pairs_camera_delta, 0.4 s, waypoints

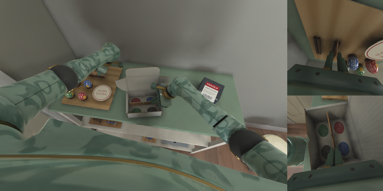R 50 36 691, -51 37 78, -8 -92 39, 2. L -273 -144 785, -53 35 77, -15 86 -49, 14. Base. Head 15 60. Camera 664, 0 -50 -87

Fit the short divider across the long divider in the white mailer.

R: position x=+0 y=+0 z=+0 grip=+2 | L: position x=+0 y=+5 z=+11 rotation rx=+0.1 ry=-0.3 rz=-0.4
